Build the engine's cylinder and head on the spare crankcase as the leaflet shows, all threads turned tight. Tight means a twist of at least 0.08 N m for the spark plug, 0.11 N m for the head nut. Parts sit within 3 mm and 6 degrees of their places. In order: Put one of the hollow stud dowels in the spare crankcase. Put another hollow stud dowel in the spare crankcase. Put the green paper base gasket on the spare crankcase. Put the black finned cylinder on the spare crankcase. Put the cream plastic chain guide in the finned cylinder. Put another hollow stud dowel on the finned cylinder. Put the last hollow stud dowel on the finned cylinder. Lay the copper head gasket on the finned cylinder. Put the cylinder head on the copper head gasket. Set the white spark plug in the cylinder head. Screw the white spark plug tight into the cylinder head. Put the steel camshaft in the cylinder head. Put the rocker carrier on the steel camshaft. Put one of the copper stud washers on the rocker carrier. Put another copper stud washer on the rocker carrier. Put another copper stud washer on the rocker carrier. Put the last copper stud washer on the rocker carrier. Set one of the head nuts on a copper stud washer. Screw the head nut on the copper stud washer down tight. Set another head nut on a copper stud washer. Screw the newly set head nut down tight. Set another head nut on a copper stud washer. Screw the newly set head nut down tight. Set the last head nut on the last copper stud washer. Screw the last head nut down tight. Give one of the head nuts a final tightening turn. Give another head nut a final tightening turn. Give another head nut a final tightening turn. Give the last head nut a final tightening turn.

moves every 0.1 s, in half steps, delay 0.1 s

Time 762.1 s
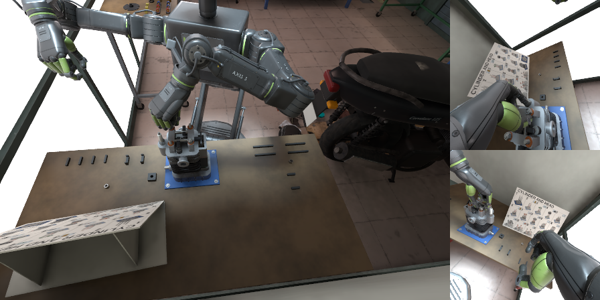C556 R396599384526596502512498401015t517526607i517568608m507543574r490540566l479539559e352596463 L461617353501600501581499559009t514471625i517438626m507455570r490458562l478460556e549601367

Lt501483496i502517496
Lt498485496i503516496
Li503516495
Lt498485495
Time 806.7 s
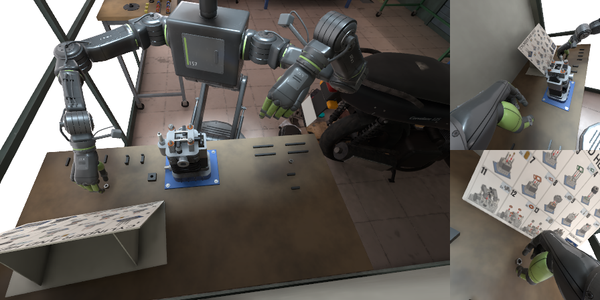C556 R398666326499600498504498400014t515527624i515567625m506543575r490540566l479539560e367612421 L528602353478596515556500583011t515472625i515435626m507457574r490460566l478461559e600604398

R500508503
R500508503t500505500i500495500e502494496
R498506501e502498499
R500502500i500495500e502504499
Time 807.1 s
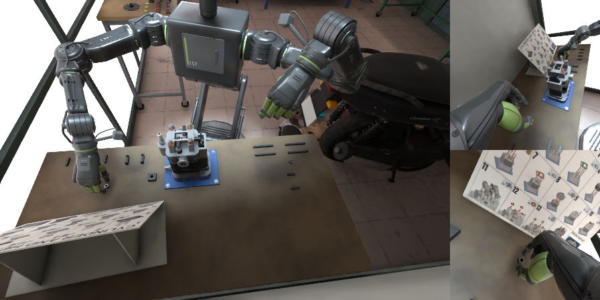C556 R398669326499600499504499400013t515527624i515567625m506543574r490540566l479539560e367612421 L528602353478596515556500583011t515472625i515435626m507457574r490460566l478461559e600604397

Rt500504500i501495500e502504499
Rt500504500i501495500
R500498503t500504500i501494500
Rt500504500i501494500
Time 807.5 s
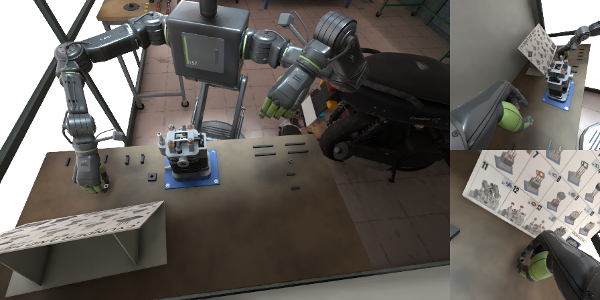C556 R398669326499600498504498400004t515533624i516561626m506543575r490540566l479539560e367613421 L528602353478596515556500583011t515472625i515435626m507457574r490460566l478461559e600604398

Rt500503499i500495498m500500499r500500499l500500499
Rt500504499m500500497r500500497l501501498
Rl501500497
Rm500500497r500500497l501500497
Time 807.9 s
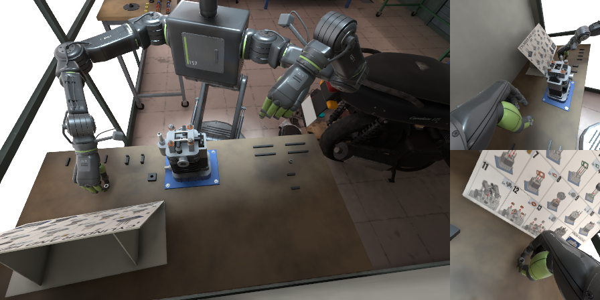C556 R398669326499600498504498400003t515533625i516559626m506543573r490540565l479539559e367613421 L528602353478596515556500583011t515472625i515435626m507457574r490460566l478461559e600604398

Rt501509497i501492498m500500497l500500498
Rt501513496i502488496m500500497r500500497l500500498
Rm500500497l500500498
Rt501513496i502487496m500500497r500500497l501501498
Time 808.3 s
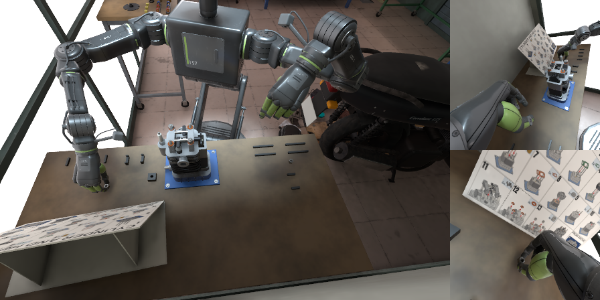C556 R398669326499600498504498400002t515534624i516559625m507544570r490540562l479539556e367613421 L528602353478596515556500583011t515472625i515435626m507457574r490460566l478461559e600604398

Rm500500497r500500497l501501498
Rm500500497l500501498 L500496503
hold
R498490501t502513496m500500497r499501498l500501498
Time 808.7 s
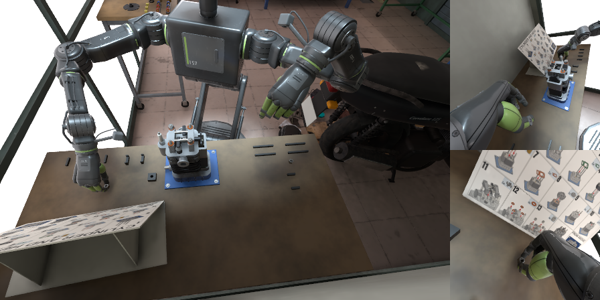C556 R398669326499600498504498400002t515534624i516558626m507544566r491540558l479540553e367613421 L528601353478596515556500583011t515472625i515435626m507457574r490460566l478461559e600604398

R498470501
R504442502500494500500
R514418505500482500500m500501499r500502499l500501499
R530408507500474500500 L500498503
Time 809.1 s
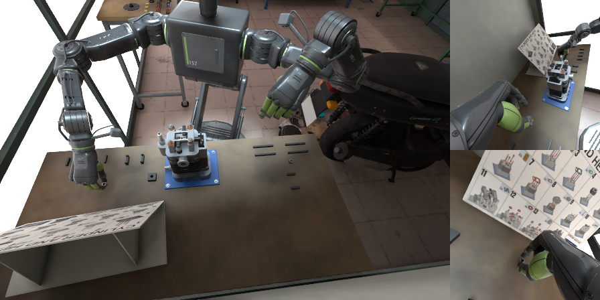C556 R399663326499600498505498400002t515534624i516558626m507544563r490541557l479541551e367610421 L528601353478596515556500583011t515472625i515435626m507457574r490460566l478461559e600604398

R551408512500470500500e510460490
R569414516500468500500
R576422518500468500500
R582426519500470500500
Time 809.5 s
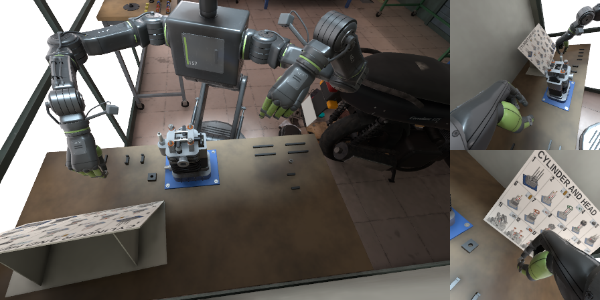C556 R409644328499600498527498404002t515534624i516558626m507545563r490543556l478542551e369602420 L528601353478596515556500583011t515472625i515435626m507457574r490460566l478461559e600604398

R584430519500468500500
R586430518502468499500
R584430519503470500500
R584428519500470500500e543462470
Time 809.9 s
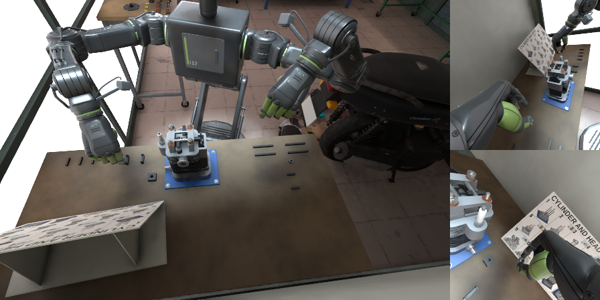C556 R427628331500600498548499413002t515534624i516558626m507545563r490543556l478542551e374597414 L528601353478596515556500583011t515472625i515435626m507457574r490460566l478461559e600604398

R584430519500468500500e545462474
R583432518500468500500
R580438517500470500500
R570452517502476499500
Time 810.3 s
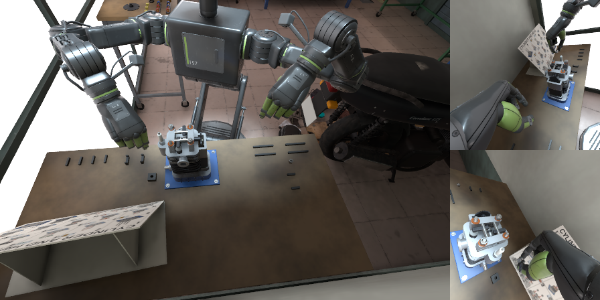C556 R446614335499600498568499426002t515534624i516558626m507545563r490543556l478542551e385589408 L528601353478596515556500583011t515472625i515435626m507457574r490460566l478461559e600604398

R559472516502482499500
R541492512500488500500
R518510507500494500500
R502516503
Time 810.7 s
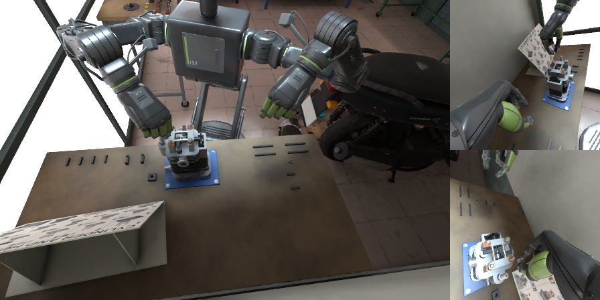C556 R460607337499600499578500437002t515534624i516558626m507545563r490543556l478542551e393586403 L528601353478596515556500583011t515472625i515435626m507457574r490460566l478461559e600604398

R497510502499500498500
R497500502
hold
hold
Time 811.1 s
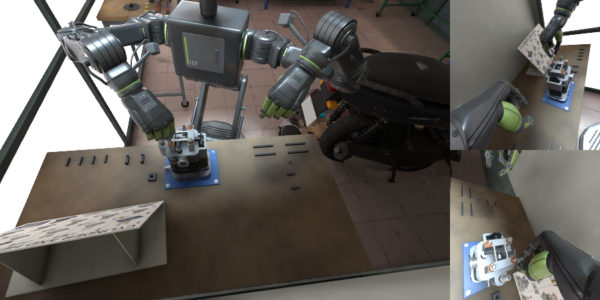C556 R460610337500600499578499438002t515534624i516558626m507545563r490543556l478542551e393588403 L528601353478596515556500583011t515472625i515435626m507457574r490460566l478461559e600604398

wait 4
R497498502
hold
hold
hold
